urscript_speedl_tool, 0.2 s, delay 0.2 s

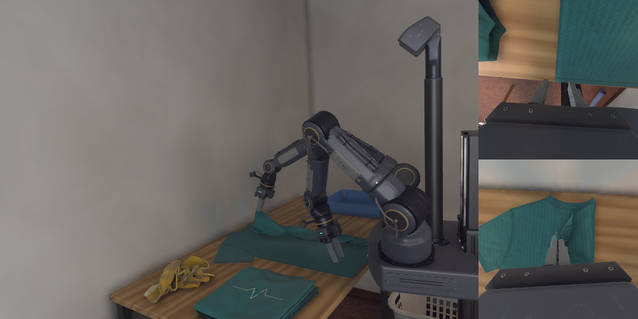R 56 506 1742, -33 93 18, 48 0 88, 2. L 313 573 1285, 28 94 -20, 59 0 81, 40. Base. Camera 1404, -1 15 99, 100 8 0

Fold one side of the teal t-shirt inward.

speedl(in_tool([0.012, 0.078, -0.060, -0.11, 0.00, 0.29]), a=5) # right
rq_move(255) # right
speedl(in_tool([0.000, 0.000, 0.000, 0.00, 0.00, 0.00]), a=5) # left
rq_move(162) # left
set_base([0.000, 0.000, 0.00])
